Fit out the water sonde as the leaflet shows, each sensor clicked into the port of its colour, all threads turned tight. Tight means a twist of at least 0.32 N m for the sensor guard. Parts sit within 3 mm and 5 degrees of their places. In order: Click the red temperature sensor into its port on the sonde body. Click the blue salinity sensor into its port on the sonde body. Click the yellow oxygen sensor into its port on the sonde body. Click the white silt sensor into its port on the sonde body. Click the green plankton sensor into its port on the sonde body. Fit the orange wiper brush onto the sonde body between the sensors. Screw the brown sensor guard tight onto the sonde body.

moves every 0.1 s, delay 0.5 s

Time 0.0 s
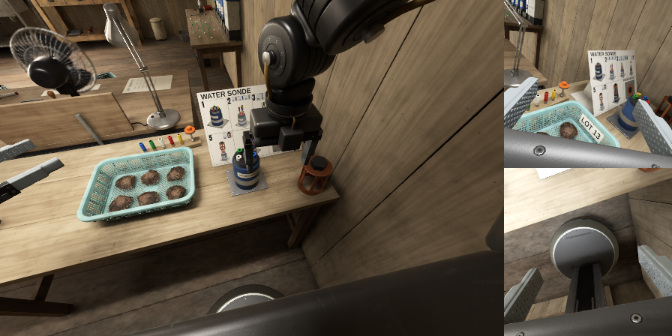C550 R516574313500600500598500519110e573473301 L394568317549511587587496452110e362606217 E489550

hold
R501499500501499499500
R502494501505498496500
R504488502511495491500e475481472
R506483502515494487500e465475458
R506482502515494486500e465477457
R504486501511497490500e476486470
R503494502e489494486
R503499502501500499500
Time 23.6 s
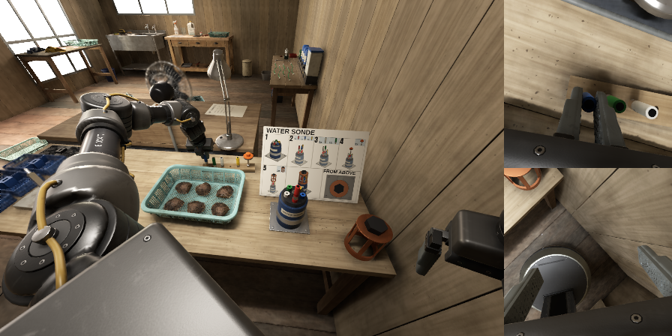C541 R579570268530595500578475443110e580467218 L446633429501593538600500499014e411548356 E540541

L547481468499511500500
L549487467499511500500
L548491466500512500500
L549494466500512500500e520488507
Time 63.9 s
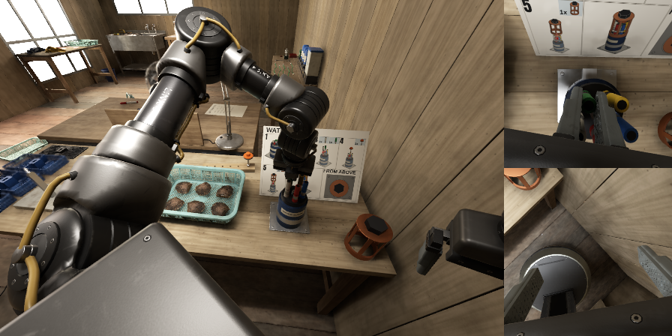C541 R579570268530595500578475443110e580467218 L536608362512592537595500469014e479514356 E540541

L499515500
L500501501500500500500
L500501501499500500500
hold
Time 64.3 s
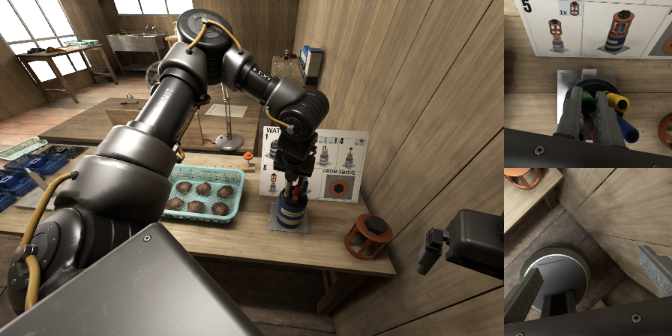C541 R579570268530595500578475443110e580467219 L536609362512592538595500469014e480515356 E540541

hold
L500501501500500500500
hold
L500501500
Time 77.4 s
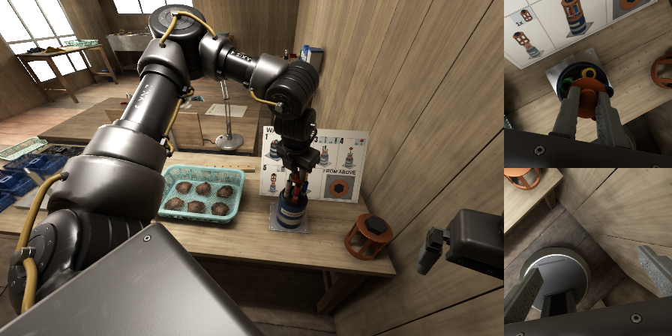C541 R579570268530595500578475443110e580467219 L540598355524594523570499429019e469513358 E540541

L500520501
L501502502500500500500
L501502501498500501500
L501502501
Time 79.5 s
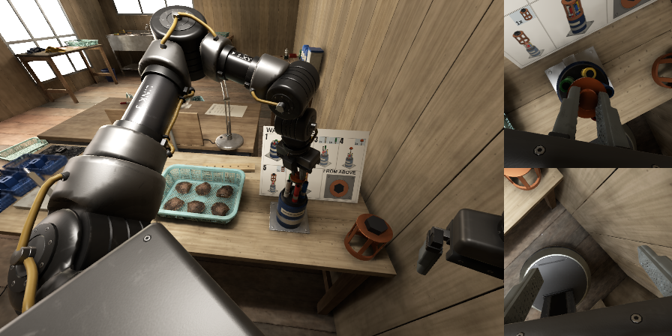C541 R579570268530595500578475443110e580467218 L539599355523595522570500429019e469513357 E540541

L500496500
L500486500
L502474499500498499538
L507464496501492499500
L512461492501487499500e513470480
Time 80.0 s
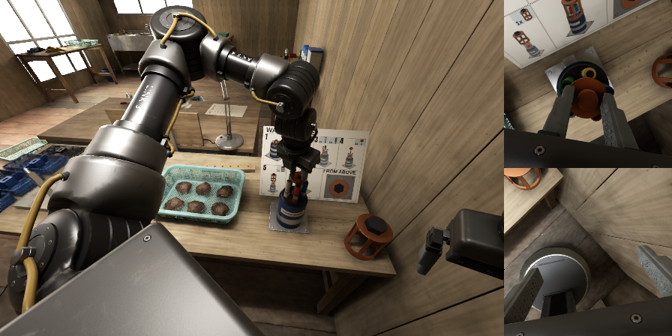C541 R579570268530595500578475443110e580467218 L540599355523595522570499429031e469513357 E540541

L518464490500485498500e519465474
L522471490500483497500e522471475
L524478490500483497500e526481479
L524484490499483496500e527487481
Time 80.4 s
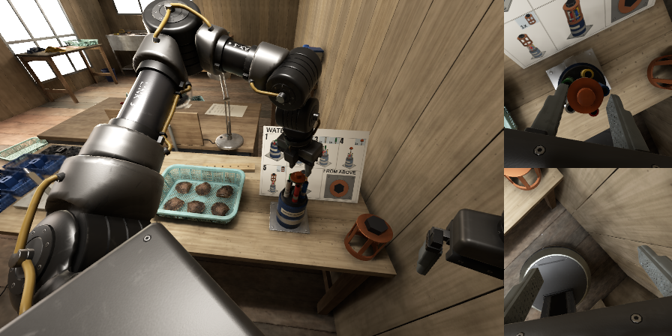C541 R579570268530595500578475443110e580467218 L541589354523594524573499432060e469507354 E540541

L525488489498483496500e526487480
L525492489497483495500e526489480
L526496489497483495500e525495483
L525499490496483495500
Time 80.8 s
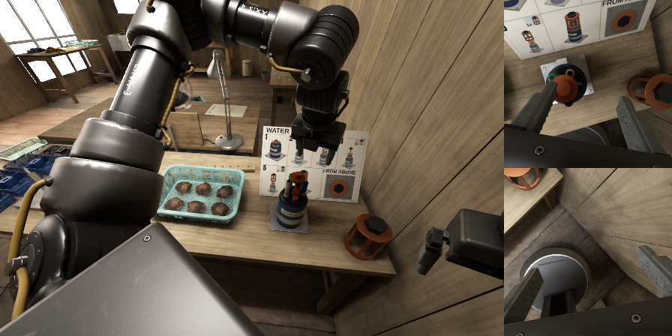C541 R579570268530595500578475443110e579467218 L549576350520593529587496451069e478496345 E540541

L525503490495483495500
L524505490495483495500
L523508490495483495500
L523509489494483495500
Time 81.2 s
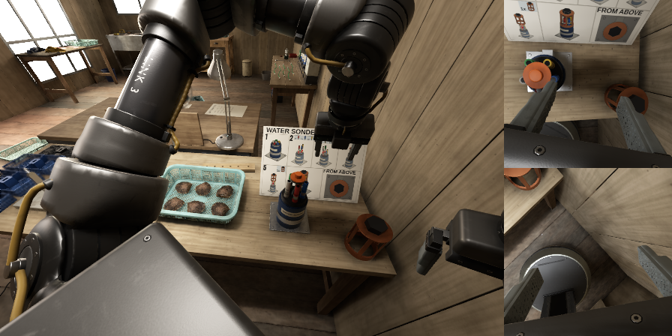C541 R579570268530595500578475443110e579467218 L559573346519593531596489474069e488492337 E540541

L522511489493483496500
L521513489492483497500
L520515490492483499500
L519516490492484500500e524514492
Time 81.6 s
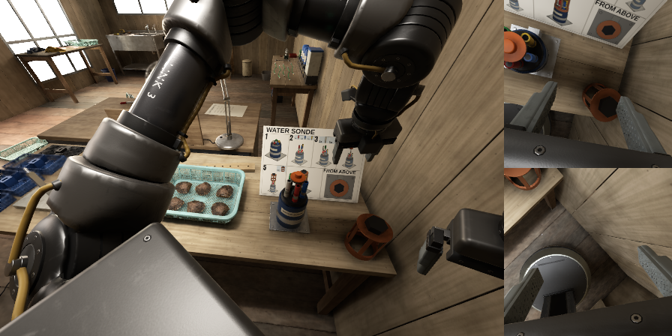C541 R579570268530595500578475443110e579467218 L571575341518594528598480503069e498495334 E540541

L518518490491484500500e523511489
L518519490492484501500e522512488
L517520490492483501500e524517489
L517521490492483502500
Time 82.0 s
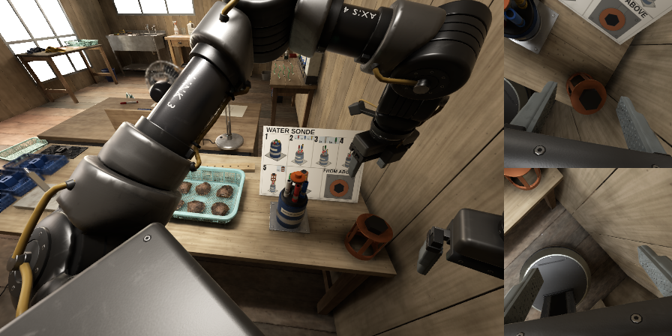C541 R579570268530595500578475443110e580467218 L579581336515597521593479529069e508501332 E540541

L516523491493484502500
L515526491493484502500
L515529490494483503500
L514533490494483503500
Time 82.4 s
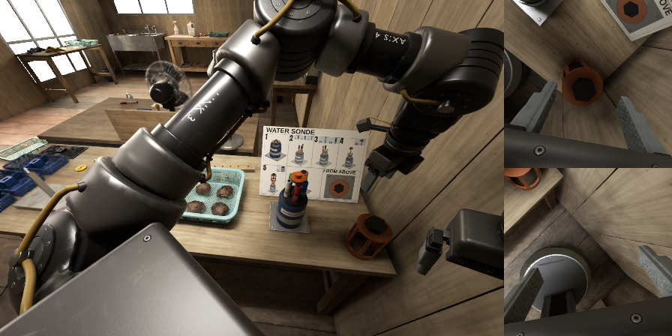C541 R579570268530595500578475443110e580467218 L586588333510599514585485550069e518507327 E540541

L513537491495485503500
L510537494497488502500
L506531496498493501500
L502521499
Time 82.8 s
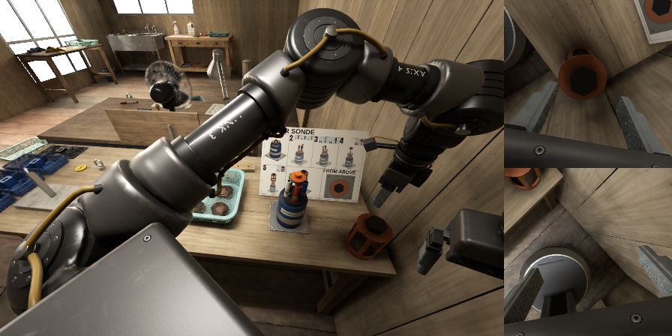C541 R579570268530595500578475443110e580467218 L593598329504600505571494570069e528518323 E540541

L500510500
L499503500
hold
hold
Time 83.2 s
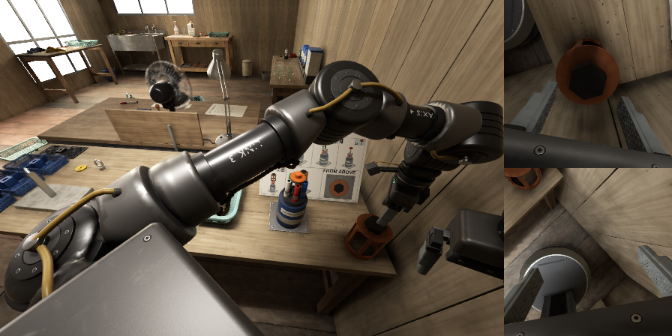C541 R579570268530595500578475443110e579467218 L597613326500600500558500581069e535531319 E540541

L500505500501499500500
L500510500
L500515500500499500500
L500516501
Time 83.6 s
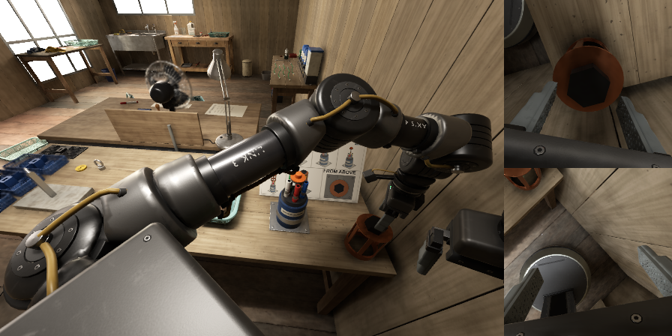C541 R579570268530595500578475443110e580467218 L597616326500600500558500582069e536533320 E540541

L500515500
L500511500500500500488
L500507500
L500504500
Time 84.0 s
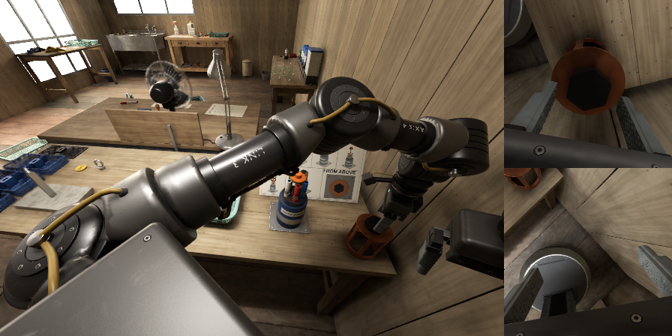C541 R579570268530595500578475443110e580467218 L597619326500600500557500582069e536535320 E540541

hold
hold
L500500500500500500460
L500500500500500500460
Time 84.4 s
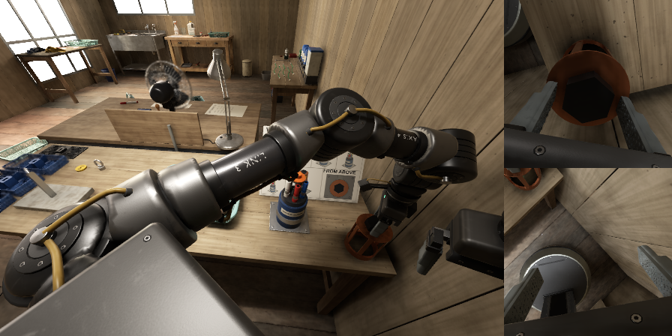C541 R579570268530595500578475443110e579467218 L597624326500600500557500582067e537538320 E540541

L500500500500500500490
L500500500500500500490
L500500500500500500490
hold
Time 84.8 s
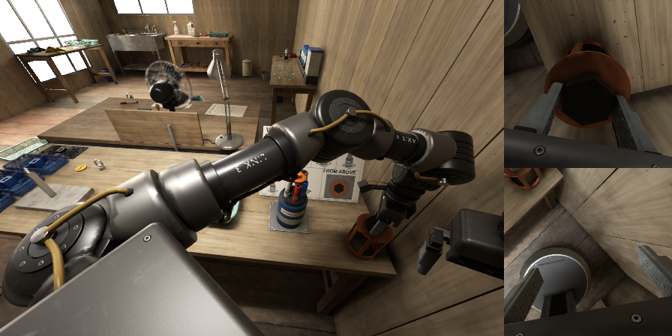C541 R579570268530595500578475443110e580467218 L597625326500600500557500582050e537539320 E540541

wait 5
L500490500
L499479500
L498465501
L495455502501498499500
L491449508502494496500e477458513
L485449513503491493500e465454524
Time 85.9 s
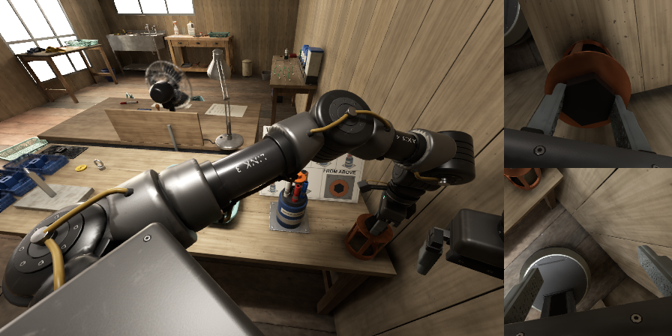C541 R579570268530595500578475443110e579467218 L597625326500600500557500582050e537538320 E540541

L479454516503488490500e458460532
L477457515503487489500e456469532
L478460515502486489500e458475528
L479462513502486490500e461477521
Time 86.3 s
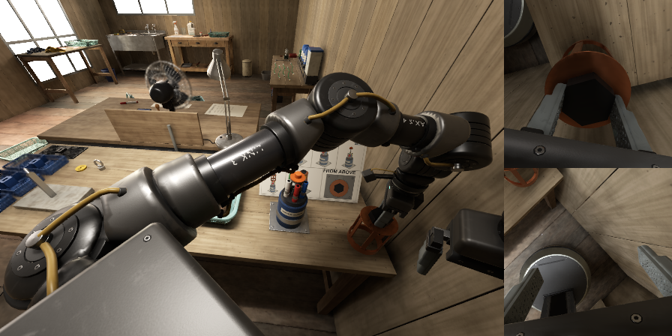C541 R579570268530595500578475443110e579467218 L595610327501600501555499583050e532526322 E540541

L479463512502485490500e462474514
L478464511502485491500e463474509
L475464512500484493500e464477508
L473465512499483495500e466476503
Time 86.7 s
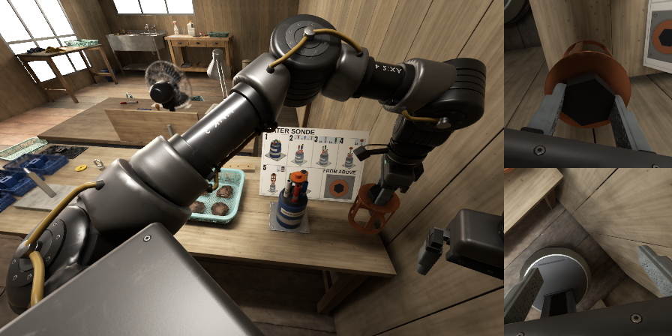C541 R579570268530595500578475443110e580467218 L587590334516598508536487592050e515512335 E540541

L470467512496483499500e470474497
L468471512494484503500e475474491
L467475512493485506500e479477489
L465478512493486508500e482479488
